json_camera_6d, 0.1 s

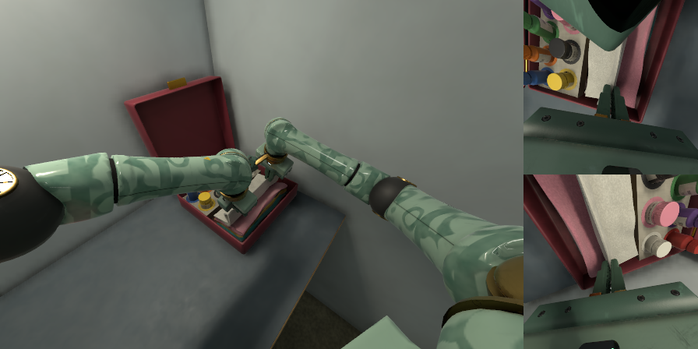R 27 8 686, -10 52 85, -76 -58 27, 4. L -72 94 585, -5 48 87, 76 58 -28, 4. Camera 565, 0 -75 -66
{"right": {"position": [0.027, 0.008, 0.686], "rotation": [-0.637, 0.622, -0.456, -0.765, -0.585, 0.270], "gripper": 0.004}, "left": {"position": [-0.072, 0.094, 0.585], "rotation": [0.644, -0.652, 0.400, 0.763, 0.585, -0.275], "gripper": 0.004}}

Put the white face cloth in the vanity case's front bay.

{"right": {"position": [0.035, 0.020, 0.688], "rotation": [-0.638, 0.622, -0.454, -0.763, -0.587, 0.269], "gripper": 0.002}, "left": {"position": [-0.064, 0.107, 0.587], "rotation": [0.645, -0.650, 0.402, 0.762, 0.588, -0.273], "gripper": 0.002}}
